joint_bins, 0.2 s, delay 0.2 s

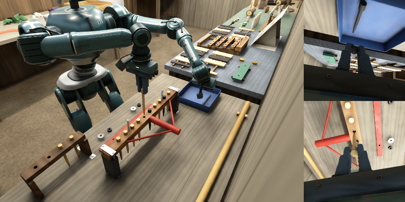R joints 107 15 -97 78 -74 90 -37, 499 -29 284, 1 1 -100, -99 -17 -1, 14. L joints 90 30 -115 62 72 -96 -46, 559 376 121, -11 64 -76, -99 -17 0, 14. Torso joints 382. Base. Camera 953 -438 702, -56 56 -61, 71 70 -1

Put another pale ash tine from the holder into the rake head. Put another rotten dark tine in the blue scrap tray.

124 128 126 129 125 124 128 1 122 125 128 122 126 132 128 1 128 128 128 128
